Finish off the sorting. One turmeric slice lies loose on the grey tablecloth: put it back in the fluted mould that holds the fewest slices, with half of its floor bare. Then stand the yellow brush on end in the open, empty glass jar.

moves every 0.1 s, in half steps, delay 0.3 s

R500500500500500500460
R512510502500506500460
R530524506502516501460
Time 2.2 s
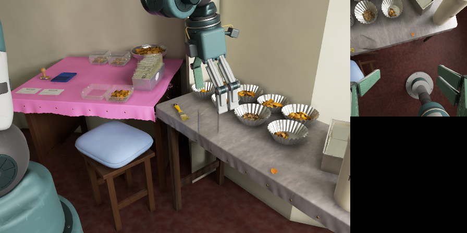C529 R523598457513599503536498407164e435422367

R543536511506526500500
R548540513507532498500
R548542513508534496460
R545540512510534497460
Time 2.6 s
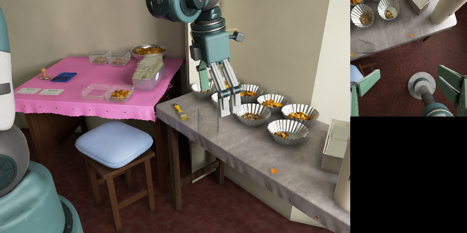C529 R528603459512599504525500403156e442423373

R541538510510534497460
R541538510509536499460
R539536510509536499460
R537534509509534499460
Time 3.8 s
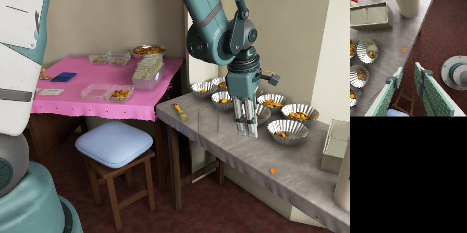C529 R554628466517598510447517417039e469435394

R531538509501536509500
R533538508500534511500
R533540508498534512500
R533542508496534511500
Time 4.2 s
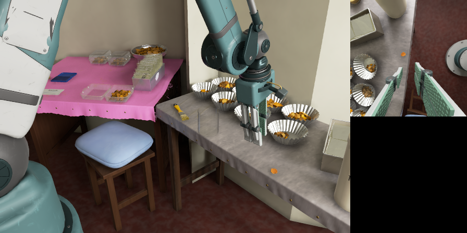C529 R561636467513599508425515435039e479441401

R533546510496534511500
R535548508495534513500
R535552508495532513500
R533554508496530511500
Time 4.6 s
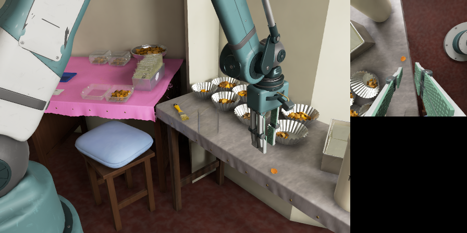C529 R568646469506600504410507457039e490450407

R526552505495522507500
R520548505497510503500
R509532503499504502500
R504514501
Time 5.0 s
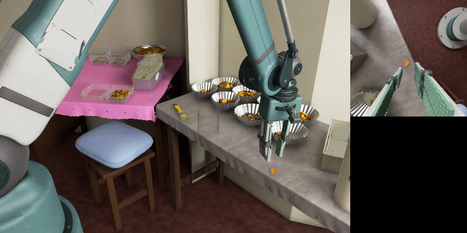C529 R576659471496600500402496482039e505465415

hold
hold
R502516501500504500500
R504534499500508500500
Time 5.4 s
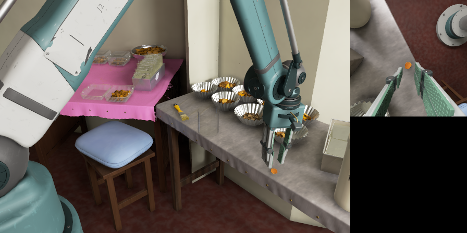C529 R578664472495600499401495484039e509468417

R504540499500508500500
R500532500500508500500
R500526500
R498518499
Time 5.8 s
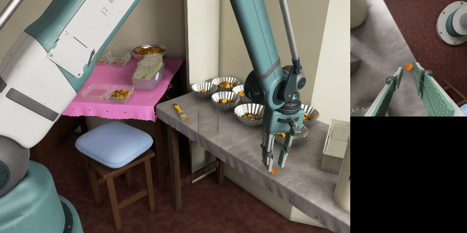C529 R578670472495600500401495488039e512473419

hold
R498516499
hold
hold
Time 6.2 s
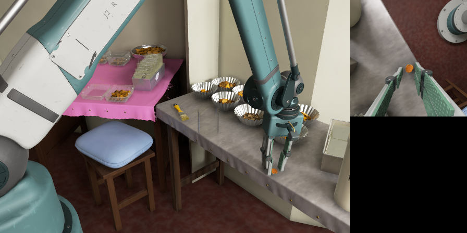C529 R578672472497600500401497490039e512474420

R496510499
R498504499499500504485
R498502499
hold
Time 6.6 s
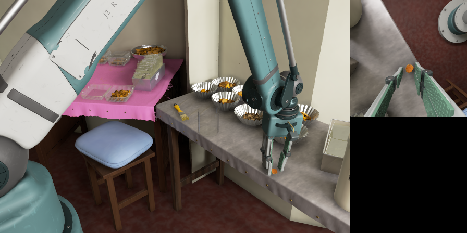C529 R578672472497600500401497490039e512474420

hold
hold
hold
hold
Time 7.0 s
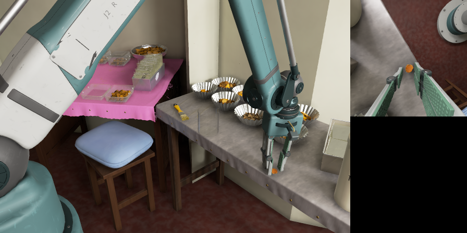C529 R578672472496600500401496490025e512474420

R498494499
R500482500
R501468503506500500500
R504458506511502498500
R510450519519502494500
R516450531525502494500
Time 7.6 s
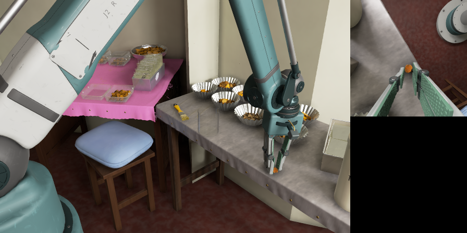C529 R578670472496600499401496490025e511473419

R520460535523502495500
R520472535519502494500
R513486524
hold
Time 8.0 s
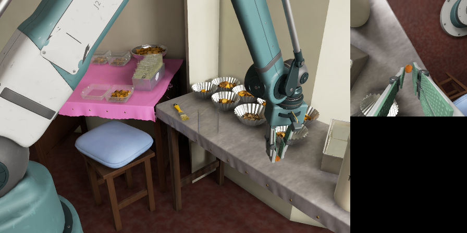C529 R580660476498599512400499491025e507465413

hold
hold
hold
R513496517504502501500
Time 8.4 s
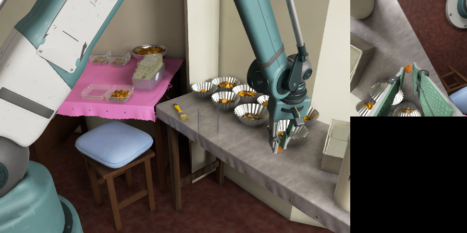C529 R583656481501598520400502492025e506463411

R527492537506504500500
R542492555510506501500
R550488569516508502500
R558492576519510500500
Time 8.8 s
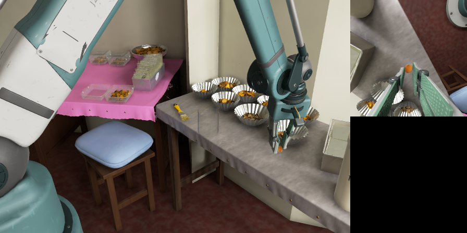C529 R585655484501597522400502494025e507464412

R559494578521512501500
R558504576519510500500
R552516569516508502500
R540532555511508500500
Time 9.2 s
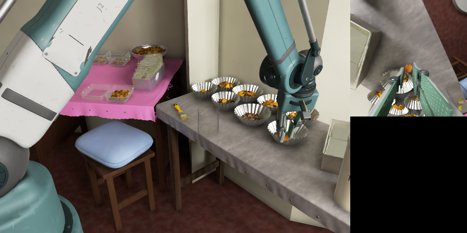C529 R596653499500595532400500500025e512470415

R528544540506506500500
R515546524
R509544512
R501532504
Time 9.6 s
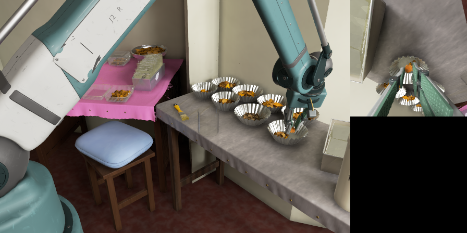C529 R606657512500592539400498506025e517478419

R501524503501502498506
R499512502
hold
hold
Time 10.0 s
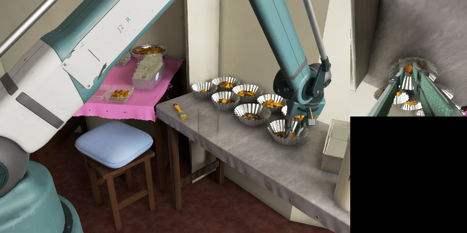C529 R608666515501591541400498507025e521486423

hold
hold
hold
hold
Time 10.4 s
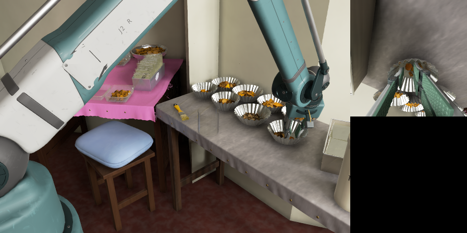C529 R608667516502591541400498508031e522487424

R497476503
R491450507
R471432522499498497500
R454430541497496497500
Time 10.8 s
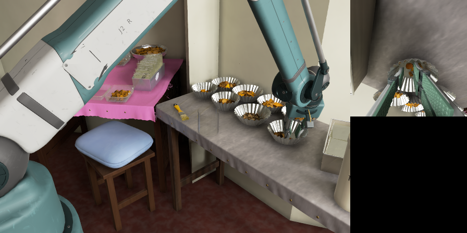C529 R608666516502591541400498508031e521485423

R437440556496496494500
R430456566496496492513
R425470573496494492500
R424480575498494493500
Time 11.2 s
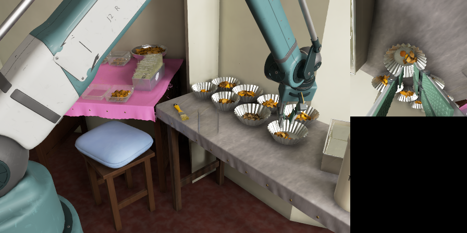C529 R598651524503592538400501505031e510475424

R425488579498492493500
R425490579498492493500
R424494577499492496500
R422498576501492496500
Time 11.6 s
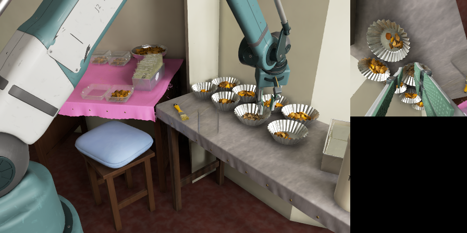C529 R581646541507593536400507500044e498470432

R423502574501490498500
R421502574502490501500
R419504571501490503500
R418506570500488506500
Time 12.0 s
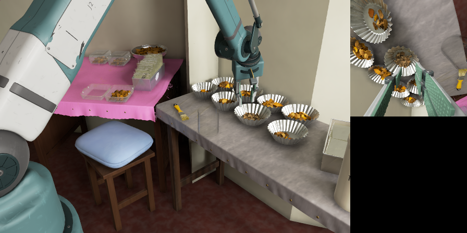C529 R565645555509593535401511495044e490470438

R416508568501488509500
R413510565500488511500
R412510562500488513500
R410514561499488515500
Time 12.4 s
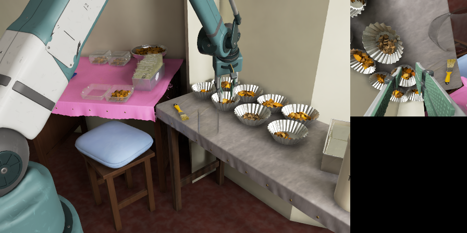C529 R547646571504594534401509487044e483472446

R408518556499490515500
R408522554499490515500
R408528550499490515500
R411536547499490515500
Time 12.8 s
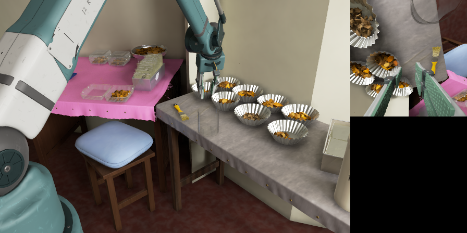C529 R526649585493594532402501479044e477477454

R414542539500490513500
R422548529501492509500
R438546520500496506500
R458536511501498504500
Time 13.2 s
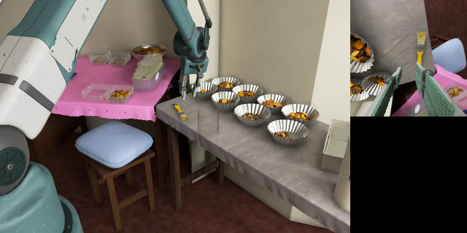C529 R503657597482594529405491471044e470487465

R480520503
hold
R503500499
hold
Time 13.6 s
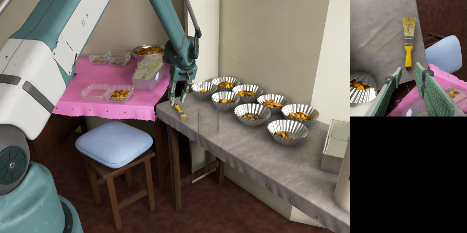C529 R493665600479593529406489469044e467492470

hold
R500500500
R500508500
R501520498
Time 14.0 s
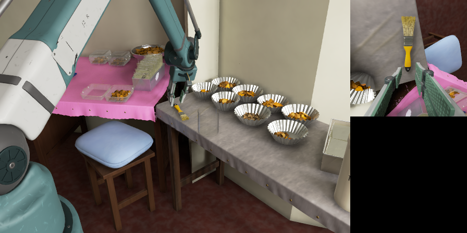C529 R493665600478593529406488469044e467492470

R501526498
R500522500
R500514500
R500506500
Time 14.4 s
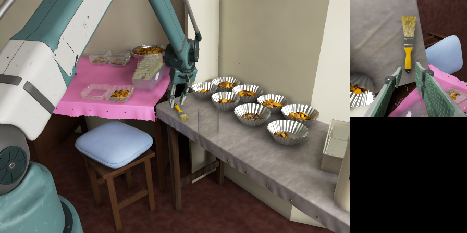C529 R493669599478593529406488469044e468494471

hold
R500502500498500499471
hold
hold
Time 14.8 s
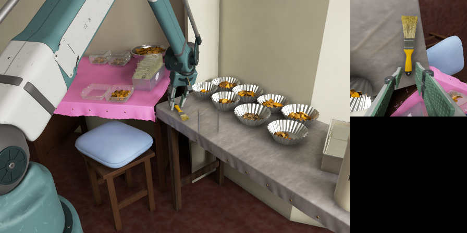C529 R493670599478593529406488469044e468495471

hold
hold
hold
hold
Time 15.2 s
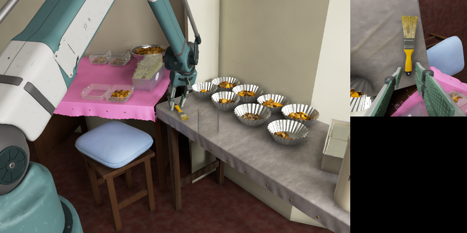C529 R493670599479593529406488469042e468495472

hold
R501496503500500500492
R501488503
R500474500
R500464500
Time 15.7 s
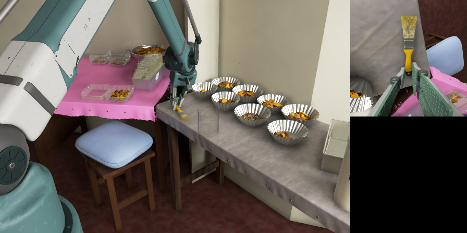C529 R493670599478593529406488469021e468495471

R500460500
R500462500
R500472500502500501500
R500488500
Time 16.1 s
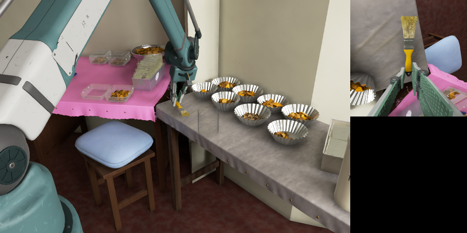C529 R493663599479593528406488469021e467491469

hold
hold
R503478492505498504500
R508454484510496508500
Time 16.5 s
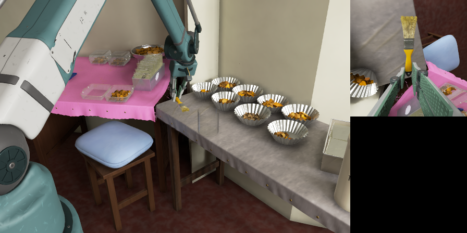C529 R493659600478593529406488469021e467488468

R514434473519492513500
R515424469525490519500
R519420464529490521500
R520428467529490521500
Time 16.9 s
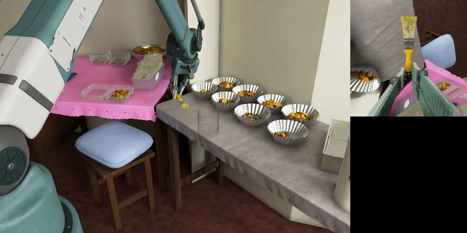C529 R495650596473590535407486465021e469482462

R521434465531490522500
R522438463531488522500
R522442461531490522500
R523448459531490522500
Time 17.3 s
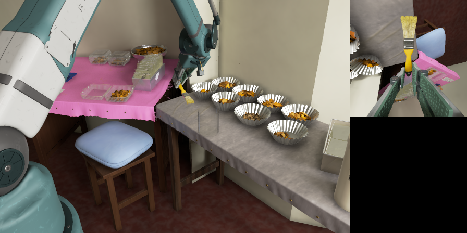C529 R499634588458575551413481455021e476473450

R524452456533490520500
R527456454533492520500
R528460451531492520500
R530464447531492520500
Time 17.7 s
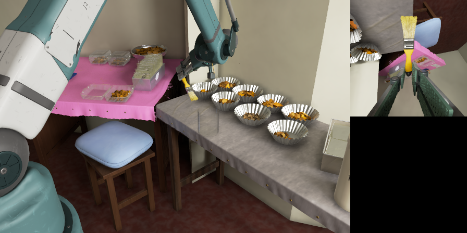C529 R504622579445555563419481445021e485471443

R531470443534492518500
R534476440534492518500
R535480436534494518500
R539486431532494518500
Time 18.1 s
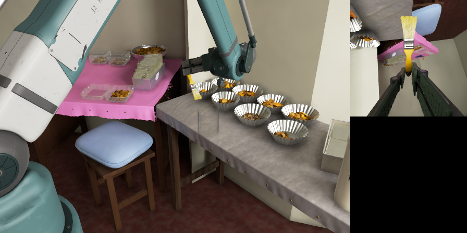C529 R511614567436531571423485438021e496475439

R541494427532494518500
R543502426530494517500
R535506438523496512500
R525506454516496508500
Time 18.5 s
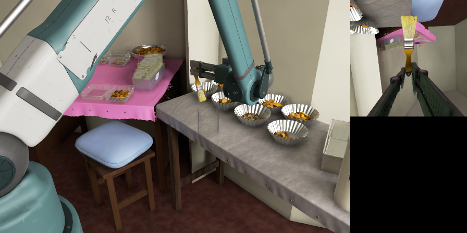C529 R518610554433508574426490433021e505481437

R512506477
R506504494504498501500
hold
R500500500
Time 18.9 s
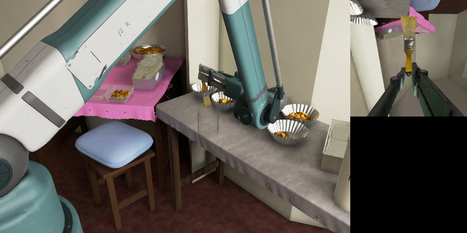C529 R526611542432491573428494431021e517492435

R498504499
R500520500
R499540502
R499560502501498498500
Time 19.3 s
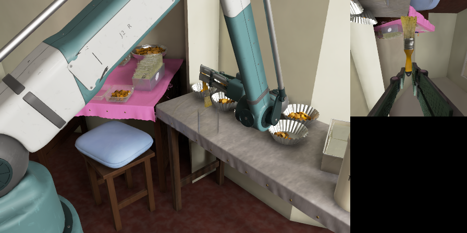C529 R526611542431490572428495431021e518493435

R499568502
R499568504
R497562503
R499554504
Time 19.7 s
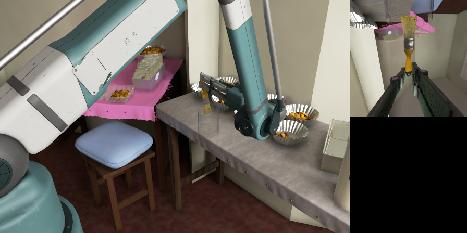C529 R526623542431489572428496430021e522504439

R499546502
R497538501
R497530501
R499522502
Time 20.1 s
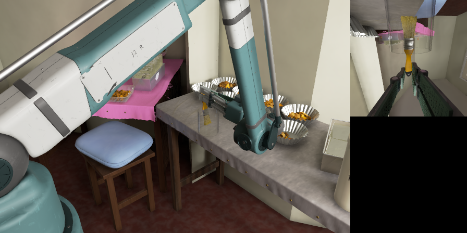C529 R525635543431489571428496430021e524513442

R500516500500500500514
R500508500
hold
hold
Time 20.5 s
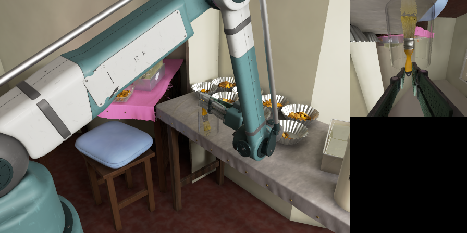C529 R525641543431490571429496430021e526518443

hold
hold
R513492488
R525482473500500500535
R536470460
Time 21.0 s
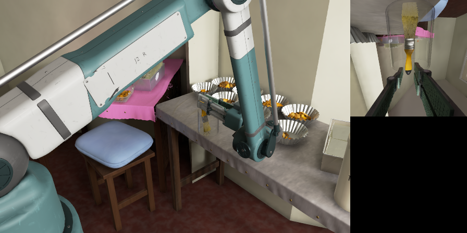C529 R525642543431490572428496430035e526520444

R541460455
R547456453500500500500
R541456457
R532462465
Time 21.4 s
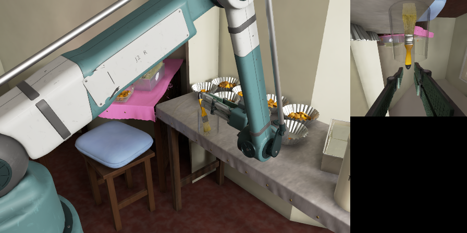C529 R530638538431490572428496430035e528516439

R521472476
R510486489
R503496497
hold
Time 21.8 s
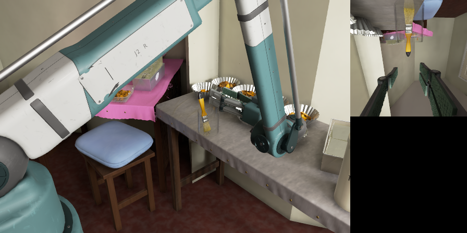C529 R539629528431491572428496430070e531508430

hold
hold
hold
hold
